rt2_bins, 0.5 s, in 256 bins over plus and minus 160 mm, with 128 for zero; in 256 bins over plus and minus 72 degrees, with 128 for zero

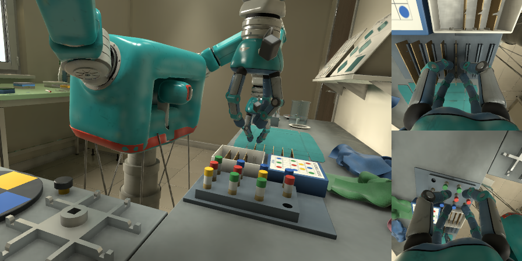R 415 -248 187, 0 0 -100, -92 39 0, 31, tips 0 -22 123, 22 0 123, 0 22 123, -22 0 123. L 364 91 78, 0 1 -100, -61 -80 -1, 21, tips 0 17 123, 17 0 123, 0 -17 123, -17 0 123. Base. Camera 508 -655 250, -42 88 -22, 89 44 8

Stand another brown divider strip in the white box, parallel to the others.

0 128 128 128 128 128 128 192 128 128 128 128 128 128 128 128 128 128 128 128 128 139 120 128 128 128 212 128 128 128 128 128 128 128 128 128 128 128 128 128 128 128
